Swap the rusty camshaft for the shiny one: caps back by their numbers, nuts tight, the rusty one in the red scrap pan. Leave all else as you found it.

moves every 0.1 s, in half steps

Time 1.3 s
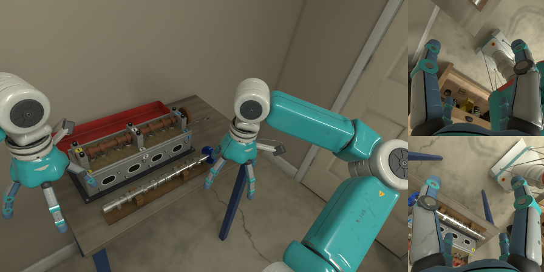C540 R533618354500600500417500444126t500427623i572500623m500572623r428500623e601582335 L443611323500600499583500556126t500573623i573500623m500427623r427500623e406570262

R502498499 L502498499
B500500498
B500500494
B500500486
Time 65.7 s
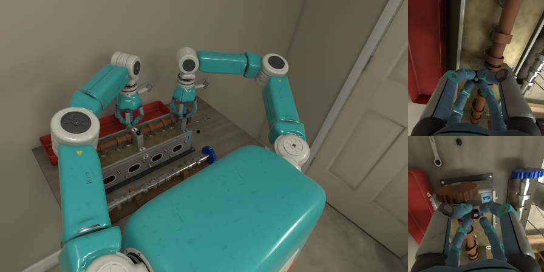C540 R499643447500600500470500405021t500483623i517500623m500517623r483500623e571593453 L455643427500600500598500521010t500512622i510500623m500489623r488500623e443598356

R502498499500612500500 L502496499502386499500t500492496
R502498499500612500500e502482493 L502496499502388499500m500512493r512500494
R502496499501612502500 L502496499500388500500
R502496499501614502500 L503496497500386500500i488500493r512500493
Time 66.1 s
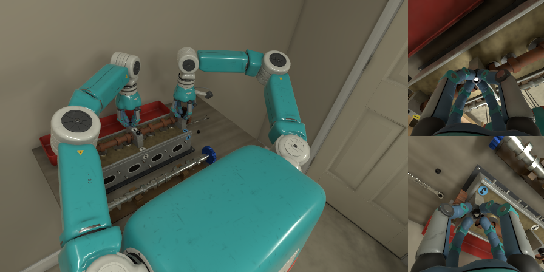C540 R499643447500600500409500458021t500483623i517500623m500517623r483500623e571590452 L455643426500600499550500587009t500512622i510500623m500489623r488500623e443597355

R502498499500612500500 L503496500500388500500
R500498497500612500500e499482493 L503496500503388500500i487500493m500513493r512500493
R500496497500612500500 L503496500501388502500t500491495m500514492r513500492
R502496499500612500500 L502496499502388499500r513500493
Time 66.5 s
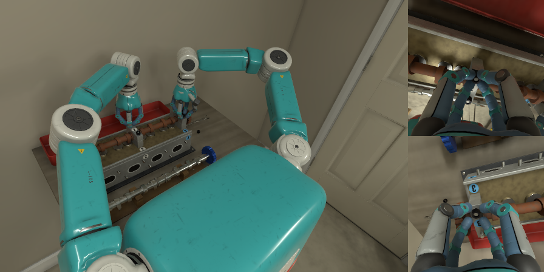C540 R499643446500600500408500539021t500483623i517500623m500517623r483500623e571586450 L455643426500600500470500595009t500511622i511500623m500489623r489500622e444596355

R503498500500612500500e501484492 L503496500502386499500i486500492
R502496499501614502500 L503494500500386500500
R500496497501614502500 L502494499500388500500
R503498500498612501500e501484492 L503494500500388500500
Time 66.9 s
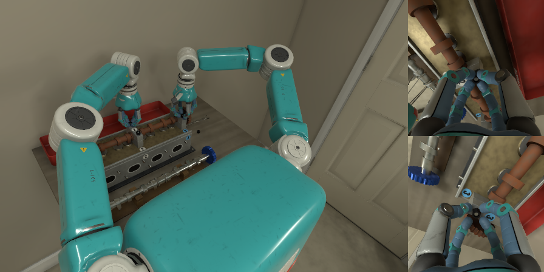C540 R499643447500600500467500594021t500483623i517500623m500517623r483500623e571583449 L455643426500600500409500541009t500511622i511500623m500489623r489500622e444594355

R502498499498612501500 L502494499503388500500e503484497
R502496499500612500500 L502494499503386500500
R502498499500612500500 L500494500502386499500
R502498499500614500500e498482489 L501494502500388500500
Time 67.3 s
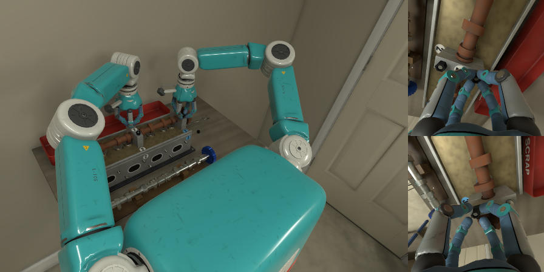C540 R499643447500600499548501588021t500483623i517500623m500517623r483500623e571580447 L455643426500600500408500460009t500511622i511500623m500489623r489500622e445592354

R502498499500610500500 L502494499500390500500
R502496499501574502500 L502494499500424500500
R502496499501530502500 L500496500500468500500
R502496499500506500500
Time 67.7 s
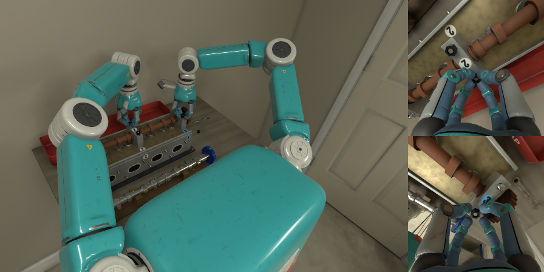C540 R499643447499600500581501559021t500483623i517500623m500517623r483500623e571577445 L455643426500600500435500424009t500512622i511500623m500489622r489500622e446591354

hold
Rt500503499i499500500m500498500r502500500 Lt500492496i488500493m500512493r511500494
R502498499t500506499i496500500m500495500r504500500 L502494499501502502500t500497499i495500498m500505498r505500498
R502500499500496500500t500505500 L502494499501504502500t500501500i501500500m500499500r499500500
